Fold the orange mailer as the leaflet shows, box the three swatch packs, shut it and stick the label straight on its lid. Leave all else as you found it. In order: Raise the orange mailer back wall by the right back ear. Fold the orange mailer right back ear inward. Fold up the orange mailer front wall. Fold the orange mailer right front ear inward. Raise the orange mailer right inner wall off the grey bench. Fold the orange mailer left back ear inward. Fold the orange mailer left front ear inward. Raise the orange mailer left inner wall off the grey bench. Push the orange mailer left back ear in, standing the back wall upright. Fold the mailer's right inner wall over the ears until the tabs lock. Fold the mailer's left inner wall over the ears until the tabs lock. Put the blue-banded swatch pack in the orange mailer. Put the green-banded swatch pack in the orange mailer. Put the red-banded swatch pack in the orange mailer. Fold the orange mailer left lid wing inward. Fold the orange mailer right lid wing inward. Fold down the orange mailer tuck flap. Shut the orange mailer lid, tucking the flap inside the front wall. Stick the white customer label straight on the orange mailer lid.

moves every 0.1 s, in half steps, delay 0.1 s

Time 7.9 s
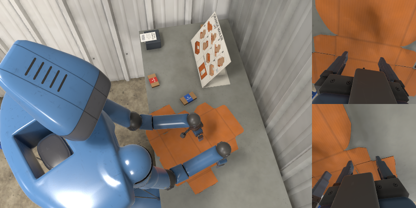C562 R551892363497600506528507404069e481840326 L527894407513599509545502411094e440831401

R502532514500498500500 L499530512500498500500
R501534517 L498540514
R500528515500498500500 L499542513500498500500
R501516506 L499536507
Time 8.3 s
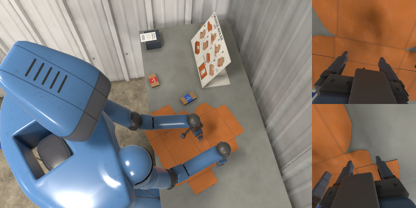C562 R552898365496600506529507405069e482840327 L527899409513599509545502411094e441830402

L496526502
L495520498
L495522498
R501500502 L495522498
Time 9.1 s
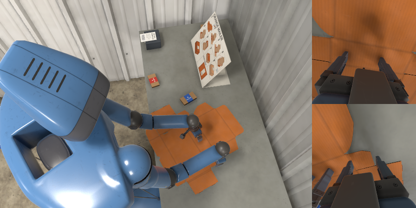C562 R552900367496600506529507405069e482840327 L527905410514599508546500411093e441830403

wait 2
R504502500
hold
R504502500
R504502500
hold
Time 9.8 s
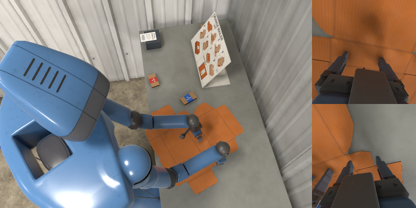C562 R552900367497600506529507405069e483840327 L527905410514599508546500411093e442830403

hold
R501516502
R500528504499500498500
R498528505
R499522507
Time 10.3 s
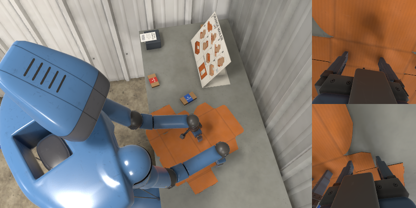C562 R552903367497600506529507405069e482840328 L527905410514599508546500411093e442830403

R499512512 L497522493
R496504515 L498522490
R497502512 L498522490
R496500511502500504500
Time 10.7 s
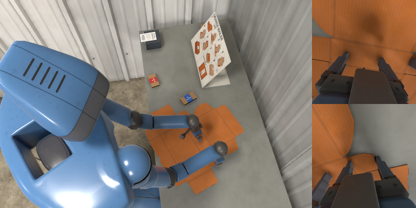C562 R551905368498600505530505405071e482839328 L527905409514599508546501411092e442830403

R496496511499500513500
R496494511496500526500 L497522493
R496496511495500533500
R496496511494498536500
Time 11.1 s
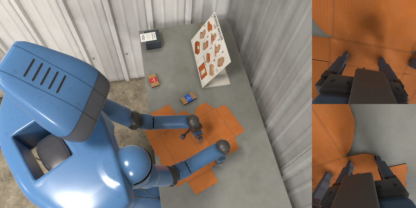C562 R551904368490599502530505405071e487837331 L528905409514599508546500411092e442830403

R491494510494488531500
R487492510497478523500
R487494510504470514500
R488494507510468509500
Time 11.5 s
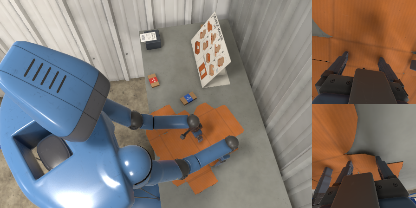C562 R550903369470595493538505408071e499831337 L528905409514599508546501411092e442830403

R490490507521476508500
R492486508530484513500
R494482511534492518500
R495478513535500524500
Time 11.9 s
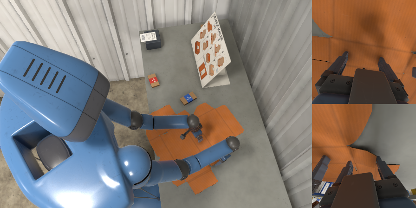C562 R548900368465594498553518417071e498831335 L528905409514599508546501411092e442830403

R495476518534504527500 L495522498
R496476517531506526500 L493522503
R500476511528506525500
R500478509528506523500
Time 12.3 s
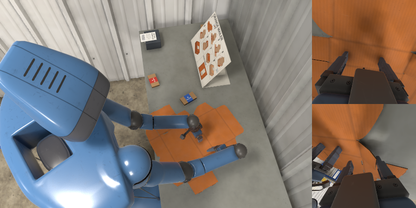C562 R547894371450585520546545423069e503829332 L528905409514599508546500411093e442830403

R499484512524504520500
R499492513518502516481
R509504511510502507500
R520514506500502500461
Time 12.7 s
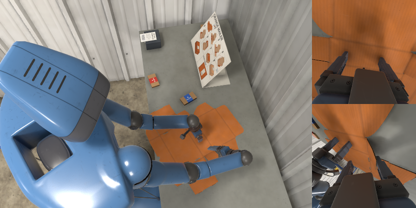C562 R546890373439571535536564432069e509826330 L528905409514599508546500411093e442830403

R525520502
R525520502495500498460
R523518503495500498460
R521514502497500497472
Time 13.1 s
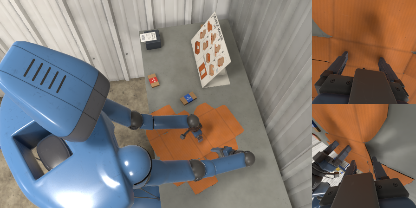C562 R550893373440571536535564431050e516819332 L528905409514599508546500411093e442830403

R513508501
hold
hold
R503502501498500501486
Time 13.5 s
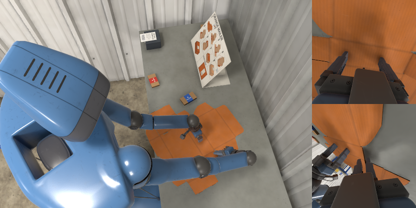C562 R553895373441573534536562430014e521814334 L528905409514599508546500411093e442830403

hold
hold
hold
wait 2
R503502501500500500500 L485504505
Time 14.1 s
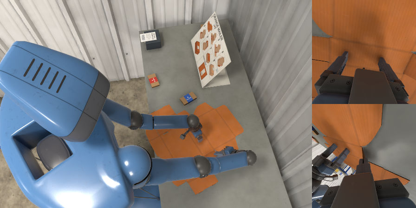C562 R553895373441573534536561430002e521814334 L528905409514599508546500411093e442830403

L474486511503500503500
L460464522500500500500
R501502502499500498500 L448452532497500497500
R499498498505500491500 L436466539493500494500
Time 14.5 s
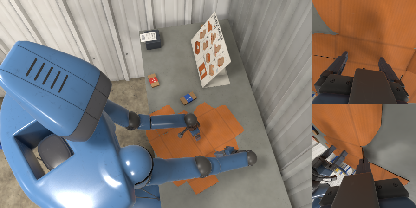C562 R553896373440572534536562430002e521814334 L523901412514599508546500411094e435834403

R496496495513500485500 L432482543490500491500
R492494492521500482500 L427490547488500492500
R490490491525498478500 L423490549488500492500
R489490490528498475500 L422492552485500491500
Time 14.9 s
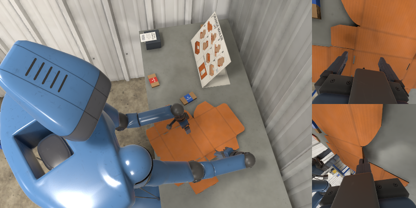C562 R553894372446574540542565436002e512824329 L508895421519598500546491412094e418841406

R489490490531496476500 L422492552484500489500
R491492489531494476500 L420492553487498490500
R492494491531494476500 L422492552487498490500
R492496491531492476500 L425492548488500492500
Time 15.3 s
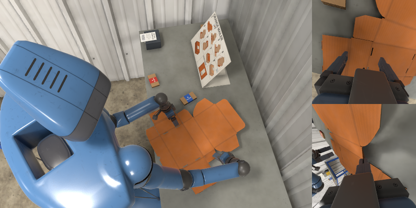C562 R551892370457572554555569452002e499833323 L491893432527596490545478414094e402844406

R492496491531490476500 L432494545488500492500
R492496491529490476500 L448496536490500493500
R492498491529488476500 L465496524494500496500
R492498491529488476500 L481498511
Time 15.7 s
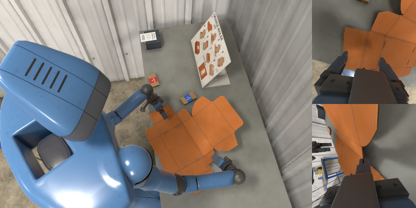C562 R549891368464566566567568469002e492837319 L477892441533593482544468416094e395845403

R493498490527488477500 L495500504
R494498492526486475500
R492500492526484475500
R492500492524482476500
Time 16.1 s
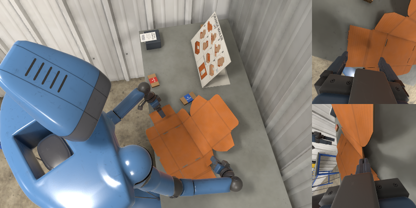C562 R547890366467555577581559492002e489838316 L474891444534592480543466416094e394845403

R492500492523482477500
R495500493523480477500
R495500493522480475500
R493500494521480473500
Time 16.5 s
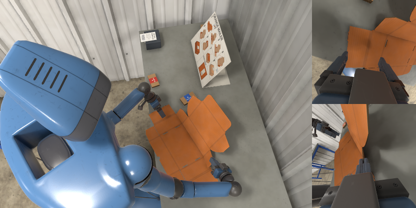C562 R545890365466547581588546510002e490838315 L474892444534592480543466416094e394845403

R492500492518482472500
R493500494518480472500
R491500495516480471500
R491500495516480471500
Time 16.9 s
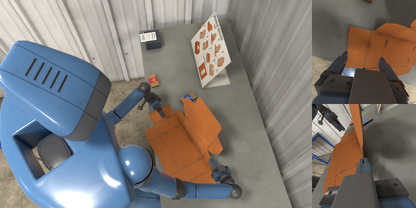C562 R544890363461539583592523532002e492837314 L474892444534592480543466416094e394845403

R491502495516480471500
R491502495515484469500
R489502494514488468500
R488502492513490466500
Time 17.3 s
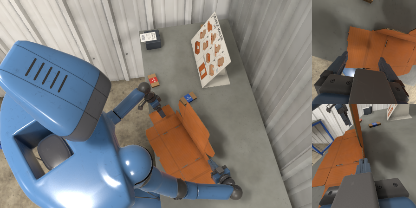C562 R542890362458537583589499546002e493837314 L474892444534592480543466416094e394845403

R486502493513490466500
R486502493513490466500
R486504493513492466500
R489506494513492464500
